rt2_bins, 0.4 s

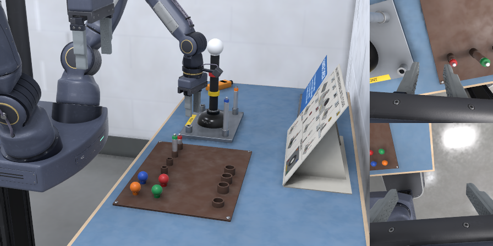R 366 -375 1228, 0 0 -100, 0 -100 0, 110. L 419 257 888, 0 1 -100, -31 -95 -1, 38. Base. Camera 774 -1291 1482, -22 90 -37, 97 24 1

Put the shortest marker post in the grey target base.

0 128 128 128 128 128 128 0 105 98 107 127 128 128 166 128 128 128
